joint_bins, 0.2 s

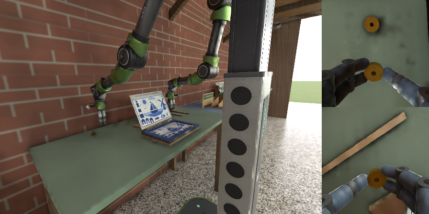R joints 14 6 76 -13 -44 -160, 545 -351 76, -1 0 -100, -88 47 0, 17, tips 0 -18 145, 12 17 146, -12 17 146. L joints 3 30 41 25 -36 141, 681 227 75, 0 0 -100, 94 -34 0, 17, tips 0 17 145, 12 -17 146, -12 -17 146. Torso joints 809. Base. Camera -235 656 358, 65 -73 -21, -75 -66 -3

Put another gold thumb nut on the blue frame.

128 129 123 127 132 129 4 128 128 128 128 128 128 128 128 128 128 131 120 132 133 123 4 128 128 128 128 128 128 128 128 128 141 128 128 128
